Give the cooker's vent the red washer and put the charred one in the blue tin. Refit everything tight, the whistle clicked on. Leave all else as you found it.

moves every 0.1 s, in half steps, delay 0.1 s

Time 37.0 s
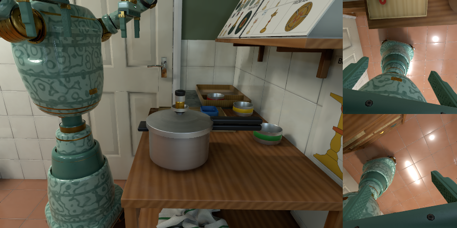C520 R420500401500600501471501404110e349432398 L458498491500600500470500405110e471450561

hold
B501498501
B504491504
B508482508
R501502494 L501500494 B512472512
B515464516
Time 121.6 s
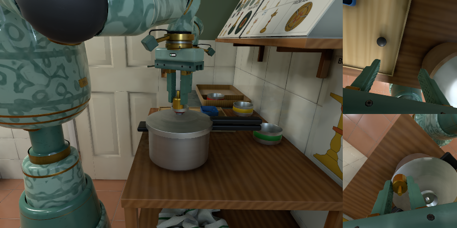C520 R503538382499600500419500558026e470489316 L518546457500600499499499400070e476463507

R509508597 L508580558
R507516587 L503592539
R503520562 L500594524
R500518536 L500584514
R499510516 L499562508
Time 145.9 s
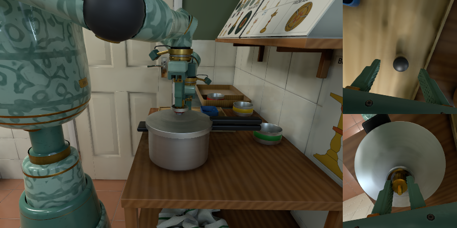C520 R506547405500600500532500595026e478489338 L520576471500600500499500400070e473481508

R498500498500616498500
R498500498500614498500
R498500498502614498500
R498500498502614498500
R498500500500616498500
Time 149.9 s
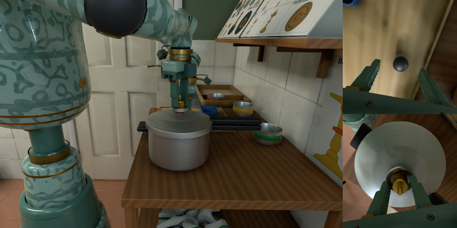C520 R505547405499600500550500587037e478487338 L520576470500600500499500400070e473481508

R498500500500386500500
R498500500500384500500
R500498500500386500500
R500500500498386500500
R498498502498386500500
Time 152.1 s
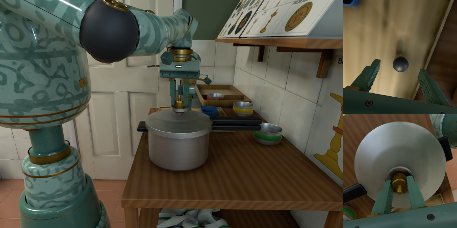C520 R506547405500600500402500521026e475497340 L520576470500600500499500400070e473481508

R496498497500592498500
R498498498500612498500
R498498498500614498500
R498498498500616498500
R497498495500616498500
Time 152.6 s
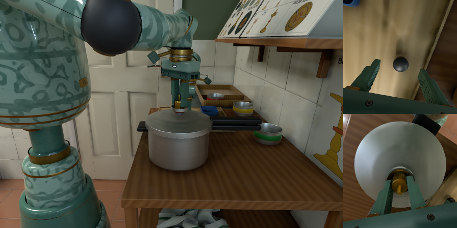C520 R506547405500600500441500581026e476493339 L520576471500600500499500400070e473481508

R497498495500616498500
R497498495500616500500
R497500495500616500500
R497500495500614500500
R497500495500616500500
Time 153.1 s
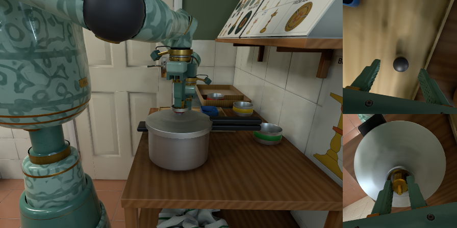C520 R506547405500600500540500592026e478488338 L520576471500600500499500400070e473481508

R497500495500616498500e503488494
R497500495500616498500
R497500495500616498500
R497500495500614498500
R497500495500616498500
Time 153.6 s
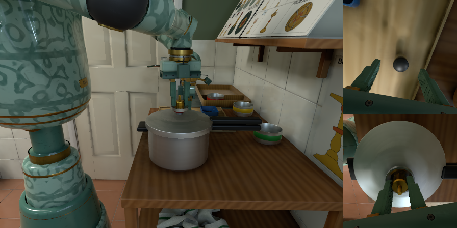C520 R505547405500600500599500512026e479484338 L520576471500600500499500400070e473481508

R497500495500616498500
R496500497500616498500
R496500497500614498500
R496500497500614498500
R496500497500616498500
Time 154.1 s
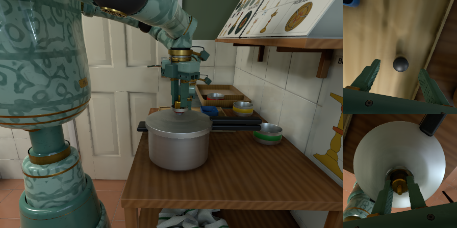C520 R505547405500600500561501421026e480479338 L520576471500600500499500400070e473481508

R496500497500616498500
R496500497500616500500
R496500497500610500500
R496500497500586500500
R496500497500560500500
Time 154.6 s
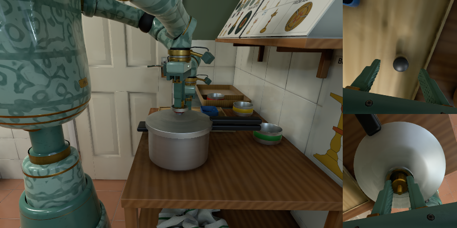C520 R505547405500600500464500407026e481473339 L520576471500600500499500400070e473481508

R496500497500546500500
R496502497500540500500
R498502498500526500500
hold
hold
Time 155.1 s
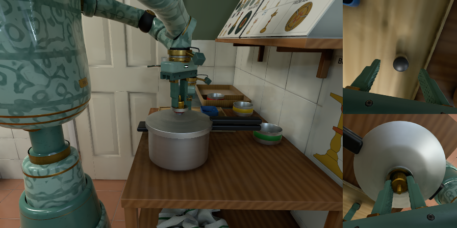C520 R505547405500600500431500428026e482471340 L520576471500600500499500400070e473481508

L498518498500500500477
L498536498
L498544498
L500540498
L498530498
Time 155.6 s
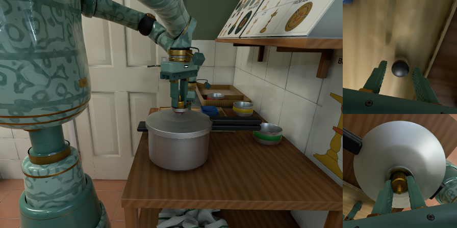C520 R505547405500600500430500429026e482471340 L520582470500600500499500400047e473485506

L498516500
hold
hold
R499502496500502500519 L500500500500500500460
L500500500500500500460
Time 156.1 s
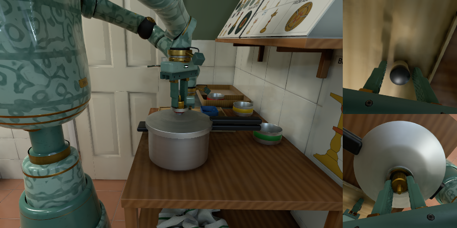C520 R505547405500600500430500429026e482471340 L520586470500600500499500400047e473488504

L498498498500500500460
L498498500500500500490
R500496500 L500496502500500500490
R498486500 L500484500500500500490
R498474500 L500468500
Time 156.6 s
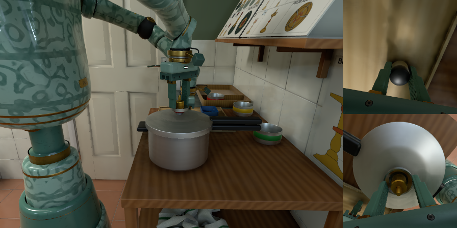C520 R505548404500600500429500429045e482471339 L520586470500600500499500400030e473488504

R498460500 L498462500
R500450502 L498466502
R498458502 L500478500
R500472500
R500486500
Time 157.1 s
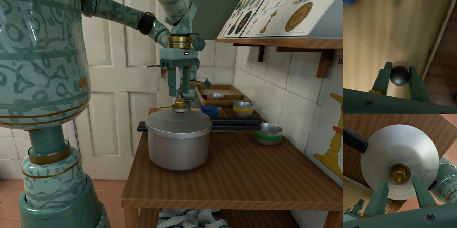C520 R505538404500600500429500429045e482464338 L520579470500600500499500400030e473483507

hold
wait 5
R500500500
hold
hold
hold
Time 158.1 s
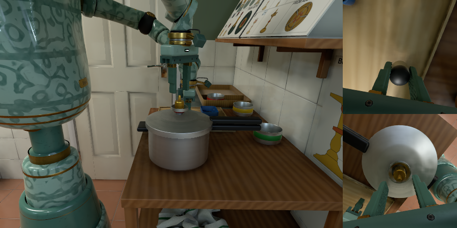C520 R505537404500600500429500429045e482463338 L520579470500600500499500400030e473483507

R498488487 L498480498
R497478471500500500540e493492468 L499458496
R489478447500500500540 L500430490
R483484426500500500540 L498410486
R477490409500500500525 L500396486
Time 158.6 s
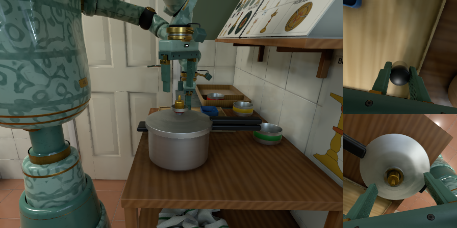C520 R503533395500600500429500429096e479461328 L520566468500600500499500400030e474475510

R475492402 L499392484
R473494402 L497394473
R473494400 L495398459
R473496400498500500500 L491412437
R473496400 L484430420
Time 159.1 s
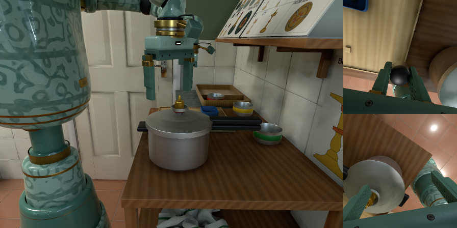C520 R498531372500600501429501429110e470460309 L519541461500600500499500400030e474462512

R474496406 L480452405
R478496417 L479470397
R482498438 L478488393500500500500
R489498459 L479498391
R495498481 L478504393
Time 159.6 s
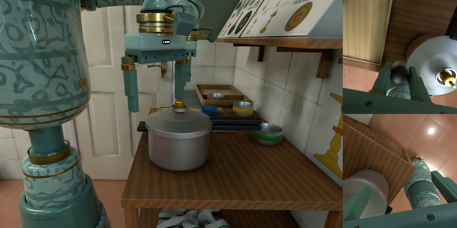C520 R492530351501600501429501429110e455460292 L514533435500600501499501400030e480456497

L478504393
L477504399
L480504407
L484502430
L490500456
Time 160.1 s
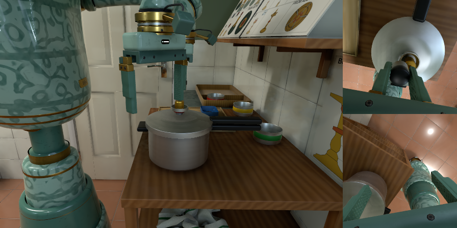C520 R492530350500600500429500429110e453460290 L509534409499600501499501400030e484459475

L495498481
hold
hold
hold
L500500500
L498504500
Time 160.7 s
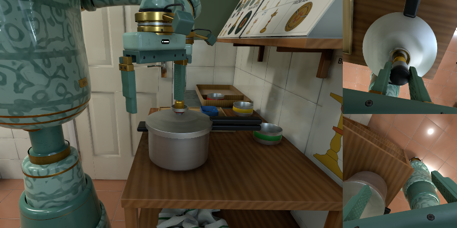C520 R492530350500600500429500429110e453460290 L508534405500600500499500400030e484460470

L498508502
L498510502
L498510502
L498510500
L498508500
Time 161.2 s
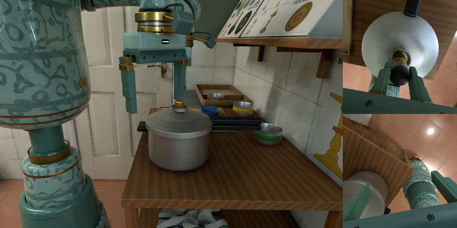C520 R492530350500600500429500429110e453460290 L508536405500600500499500400030e484461470

L498508500
L500508500
L500506500
hold
hold
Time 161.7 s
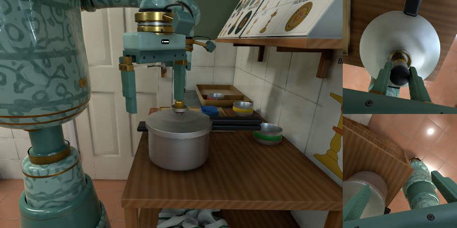C520 R492530350500600500429500429110e453460290 L508539405500600500499500400030e484463469

hold
L498504502
L498510502
L500516500
L500516500
L498518502
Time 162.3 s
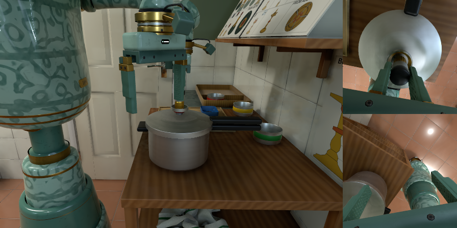C520 R492530350500600500429500429110e453460290 L508541405500600500499500400030e484464469

R500500500 L498522502
L498516502
L500508502
L500502502
L500496502
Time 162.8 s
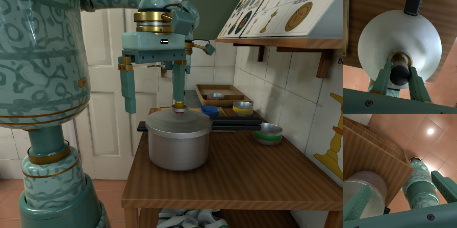C520 R492530350500600500429500429110e453460290 L508541405500600500499500400030e484464469

L500494502
hold
hold
L500496500
L500498500500500500520
hold
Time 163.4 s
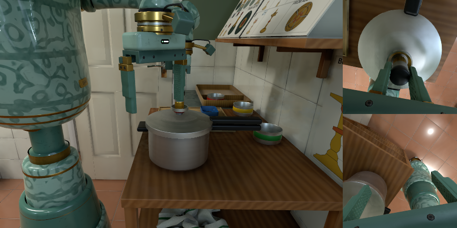C520 R492530350500600500429500429110e453460290 L508541405500600500499500400030e484464469

hold
L498500502
L498498502
L498484500
L498466500500500500540
L493446505500500500540
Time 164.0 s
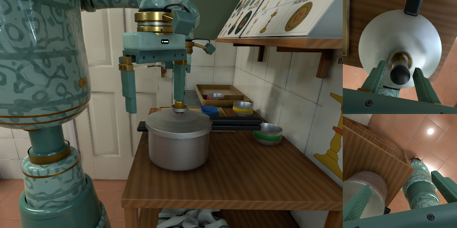C520 R492530350500600500429500429110e453460290 L508540405500600500499500400050e484463469

L484436511500500500530
L457448527
L430470542e495476562
L416480550e494490568
L414482552e491488561
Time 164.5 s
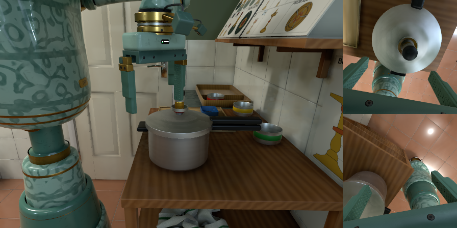C520 R492530350500600500429500429110e453460290 L499527410500600500499500400110e484454478

L418486549
L428486542
L445492533
L466494522
L482498511
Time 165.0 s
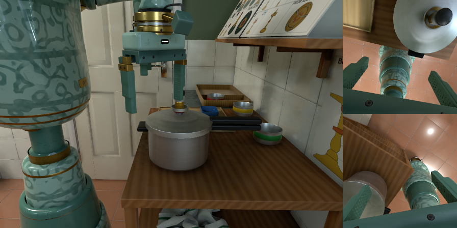C520 R492530350500600500429500429110e453460290 L480524422501600500499500400110e481451491

hold
hold
hold
hold
hold
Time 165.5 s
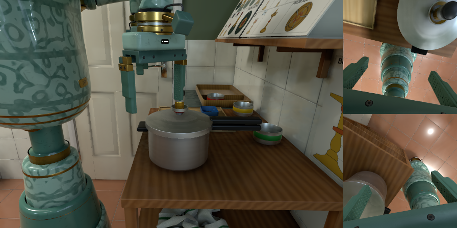C520 R492530350500600500429500429110e453460290 L478523423500600500499500400110e481451492

hold
hold
hold
hold
hold
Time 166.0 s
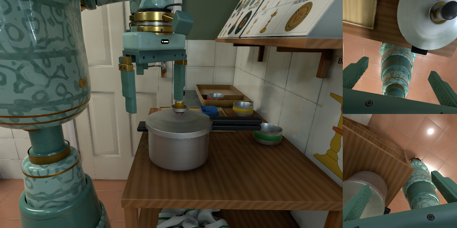C520 R492530350500600500429500429110e453460290 L478523423500600500499500400110e481451492

done
